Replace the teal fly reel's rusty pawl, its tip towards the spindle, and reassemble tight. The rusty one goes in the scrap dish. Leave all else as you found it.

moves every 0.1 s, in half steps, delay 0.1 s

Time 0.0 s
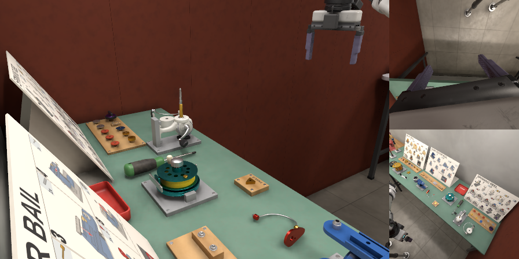C522 R597539463501600499573499432110e609512380

hold
B501498500
B504493500
B509487500
B514480500
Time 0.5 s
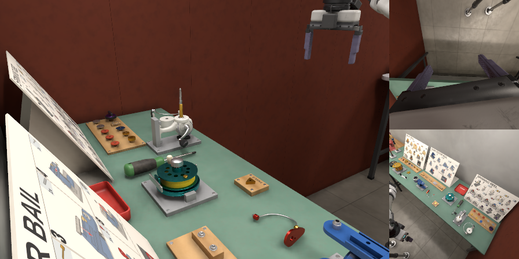C522 R595539464500600500573499432110e608512380

B518474500
B522468500
B525464500
B527461500
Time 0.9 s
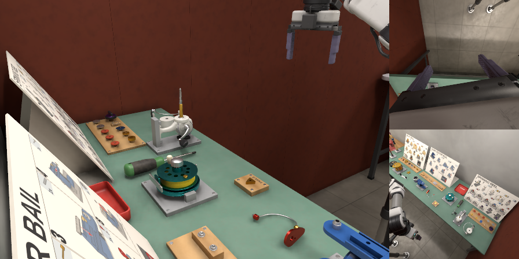C522 R582539466500600499573499432110e596512382

B528459500
B528457500
B528457500
B528459500
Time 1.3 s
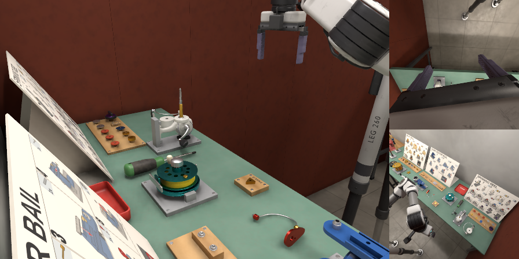C522 R561539469501600500573499432110e576512385

B526462500
B523466500
B520470500
B517475500
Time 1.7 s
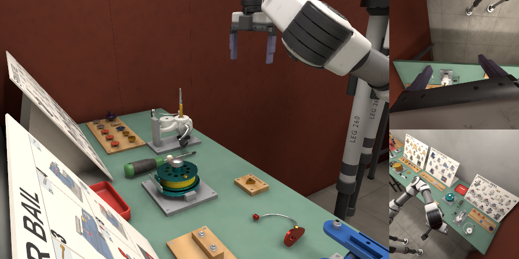C522 R542539472501600499573499432110e556512388

B513481500
B508488500
B504495500
hold
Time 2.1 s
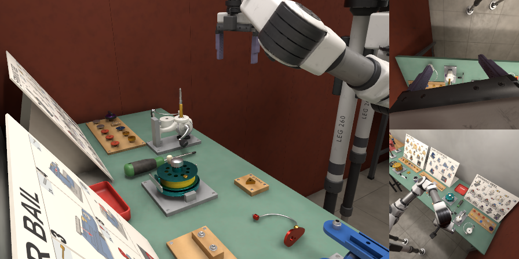C522 R533539473501600499573499432110e546512390

hold
hold
hold
hold
R491502483500506500500
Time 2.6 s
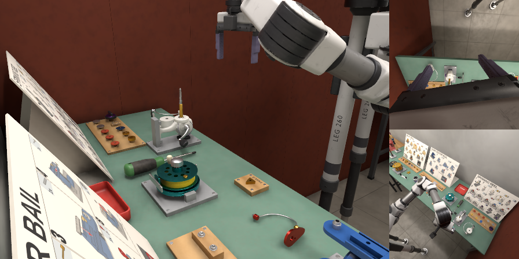C522 R534539473501600499573499432110e546512390

R483502464502514502491
R471504441502518502500e518508451
R464504427500518500481e529500440
R457506412498518500500e534504435
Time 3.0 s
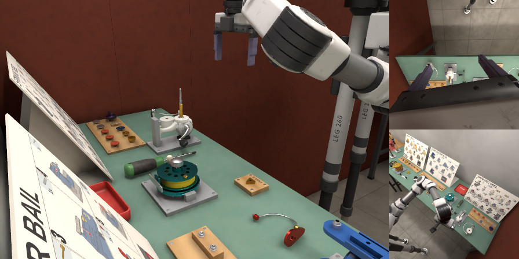C522 R530539466500600500567501426110e547514384

R454508406500518500481e542500433
R452508402500516500500e540506437
R452506402498516500490e539506443
R452506402498518500500e536508451
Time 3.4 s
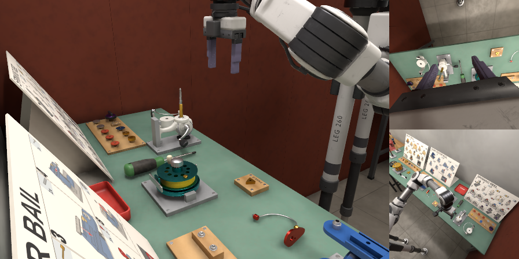C522 R521541447500600501557500418081e555515370

R452508402498518500491e544494456
R454508402500516500500e540498459
R454506404500516502490e531506465
R452508403498518502500e530498473
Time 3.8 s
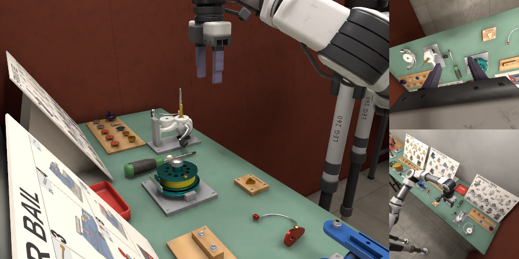C522 R511542427501600500547500412062e563515361

R452508402498518500493e528496478
R454512402498516500500
R456524406500516500500
R459544418500518502500e512518481
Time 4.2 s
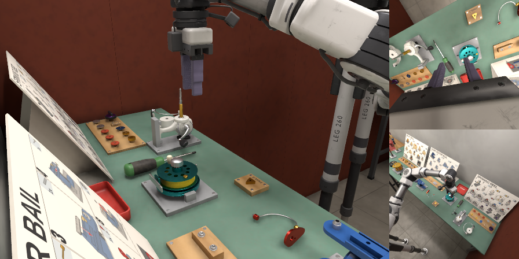C522 R501544406501600500535500406045e569516355

R468558433498518502500e516510481
R480562456498518502500e509516485
R488560477500516500500
R495548492500514500500
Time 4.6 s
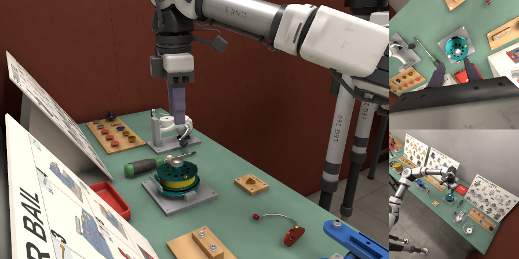C522 R494555392500600500523500403045e571520351

R498532498500510500500
R500516500
hold
hold
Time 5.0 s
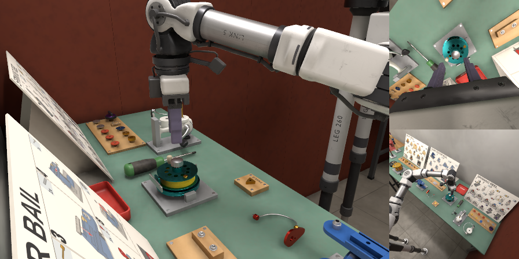C522 R493562391500600500515500401045e571525350

hold
hold
R500512496500514500491
R503524492498530500500
R503540492500538500500
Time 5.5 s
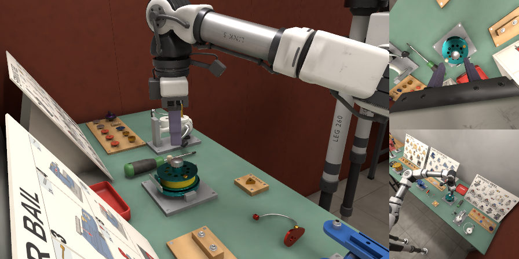C522 R493564391500600500509500400045e571525350

R502548496500538500500
R500546500500536500500
R500538500500534502500
R500524500500522500500
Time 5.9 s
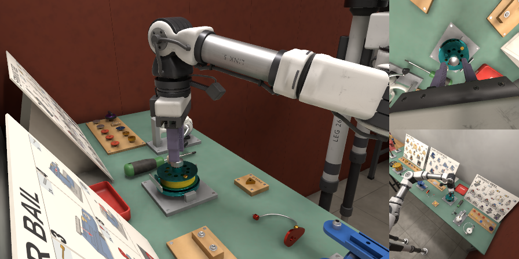C522 R494573390500600500482500402036e571531347

R500516500500508500500
hold
hold
hold
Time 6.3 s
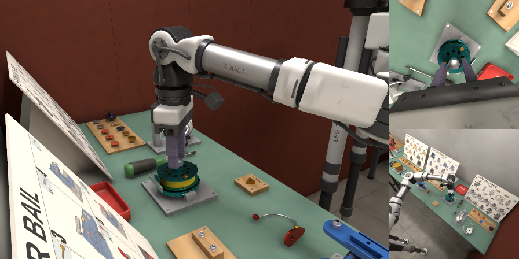C522 R494576390500600500475500403036e572533347

R500500500500500500480
hold
hold
hold
hold
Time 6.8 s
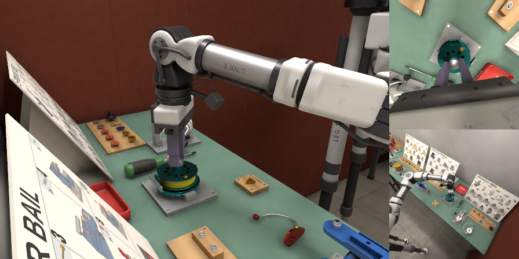C522 R494576390500600500475500403025e572533347

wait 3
R500500500500456500500
R500500500500410500500
R500500500500390500500
R500500500500390500500
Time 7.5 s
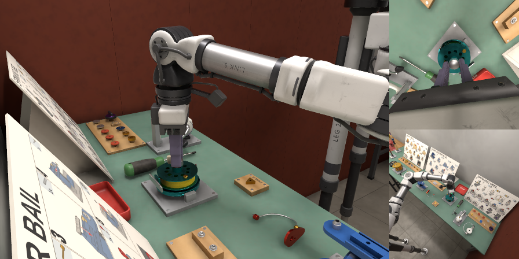C522 R494576390500600500506500400024e572532347

R500500500500390500500
R500498500502388500500
R500498500502388500500
R500498500500388502500
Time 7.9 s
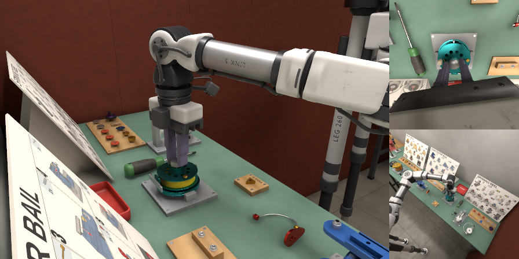C522 R494576390500600500575500434024e573528347

R500498500500390502500
R500498500502390502500
R500498500502390500500
R500498500500388500500
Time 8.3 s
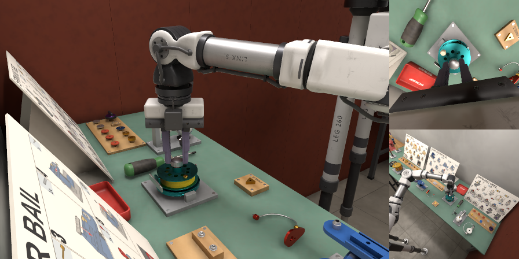C522 R494576390500600500600500509024e574524348

R500498500500388500500
R500498500500390500500e504488502
R500498500500390500500e500500500
R500498500500388500500
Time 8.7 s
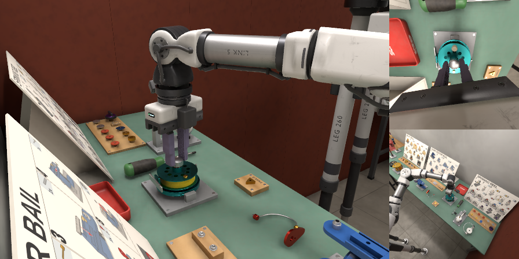C522 R494576390500600500563500578024e574520349

R500498500502388502500e500498500
R500498500502390502500e502504496
R500498500502390500500
R500498500502388500500e500496502
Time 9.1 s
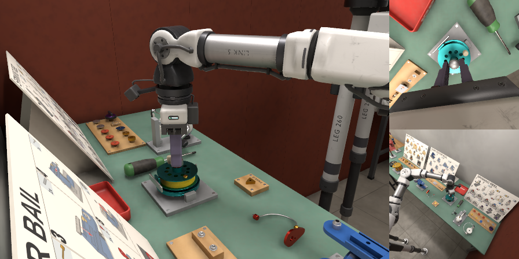C522 R494576390500600500488500599024e575520349

R500498500500388500500e500506498
R500498500500390500500
R500498500502390500500e500498500
R500498500502388500500e500504498
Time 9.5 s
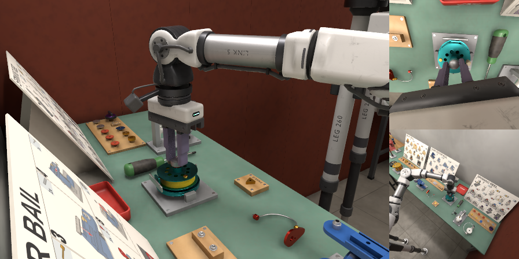C522 R494576390500600500420500560024e574519349

R500498500500388502500
R500498500500388502500e500500500
R500498500500390500500e498506498
R500498500502396500510
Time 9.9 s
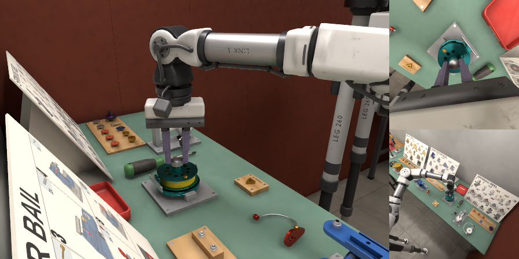C522 R494576390500600500401500484024e575519349

R500500500500424500508
R498500500500464500500
R498500500500526500500
R498500500500580500500
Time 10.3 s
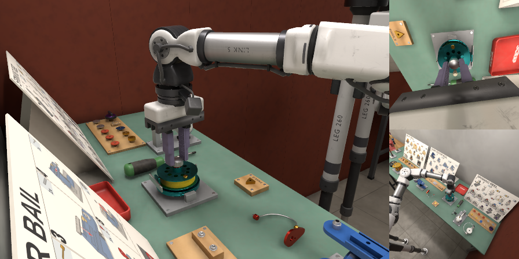C522 R494576390500600500423500436024e575518350

R500500500500608500500
R502500500500614500500e495530492
R500500500498614500500
R500500500498614500500
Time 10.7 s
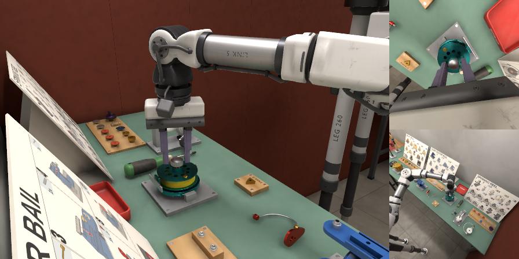C522 R494576390500600500400500498032e574522348

R500500500500614500500
R502502500500614500500
R500500500500614500500
R500500500498612500500e494524497
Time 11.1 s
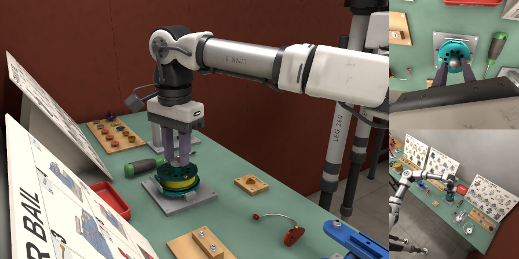C522 R494576390500600500438500579032e573528347

R500500500498612500500
R500500500500614500500
R500500500500614500500
R500500500500614500500
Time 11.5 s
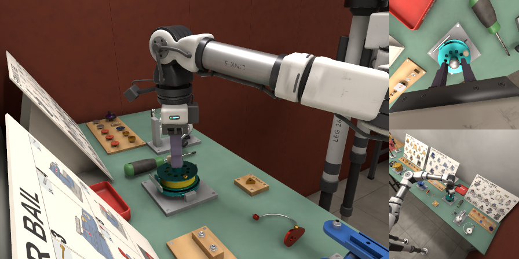C522 R494576390500600500505500600032e572531347

R500502500498614500500
R500500500498614500500e502494500
R500500502498612500500
R500498500500612500500
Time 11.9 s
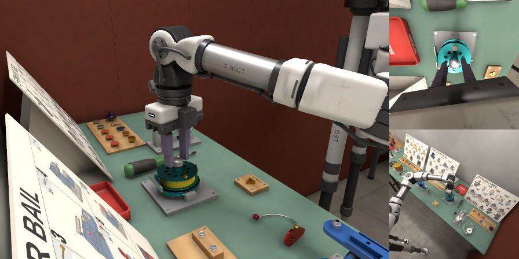C522 R494576390500600500577500564032e572533347

R500502500500614498500
R500500500498614500500e500500500
R500500502498614500500e506482501
R500500500500614500500
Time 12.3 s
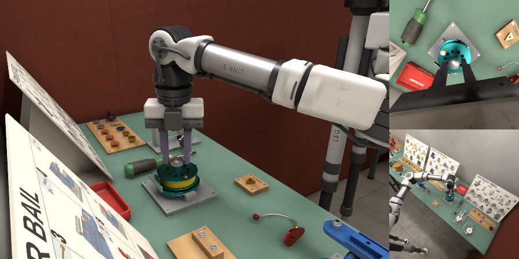C522 R494576390500600500599500488032e571534347

R500500498500614498500
R500500498500612500500
R500500500498612500500e496504502
R500500500498614500500e502484502
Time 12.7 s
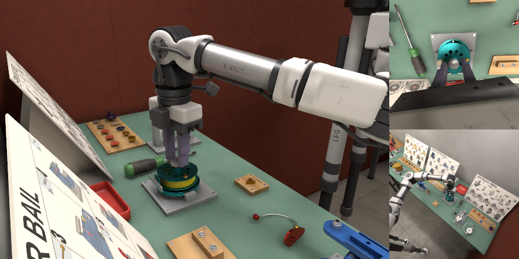C522 R494576390500600500559500419032e571534347

R500500502498614500500
R500500500500608500483
R500500500500578500500
R500500500500542500500
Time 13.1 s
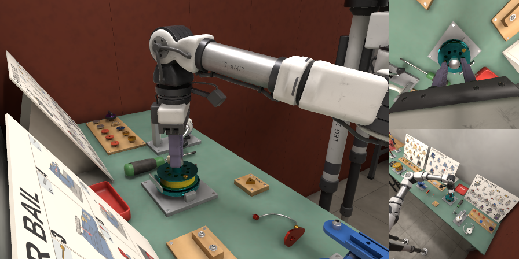C522 R494576390500600500482500402032e571533347

R500500500500518500500
hold
hold
hold
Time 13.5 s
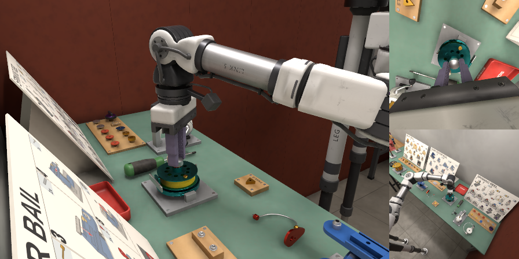C522 R494576390500600500463500407024e571534347

hold
R500500500500454500500
R500500500500408500500
R500500500500388500500
R500500500500388500500
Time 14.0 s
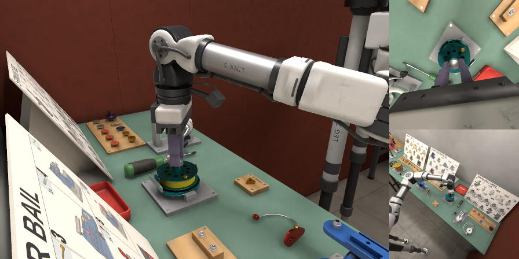C522 R494576390500600500494500400024e572532347

R498500500502386500500
R498500500502386500500
R498500500502386502500
R498500500500386502500
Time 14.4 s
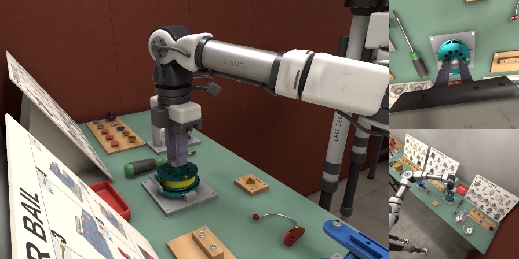C522 R494576390501600500569500427024e572529347

R500500500500386502500
R500500500502386502500
R498500500502388502500
R498500500502388500500e507470507
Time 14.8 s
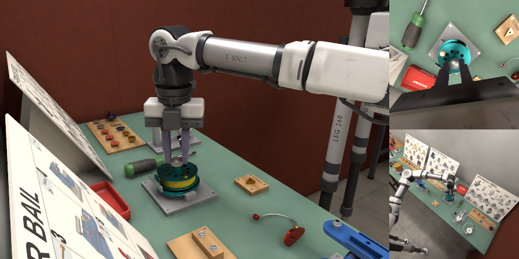C522 R494576390500600500600500501024e573524348

R498500500500386500500
R500500500500386500500e504486504
R500500500500386500500e500502500
R500500500500386502500
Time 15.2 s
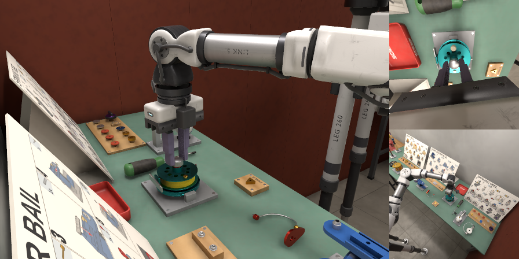C522 R494576390500600500568500574024e574519349

R500500500500386502500e500498500
R500500500502386500500e498506498
R500498500502388500500
R500500500502388500500e500498500
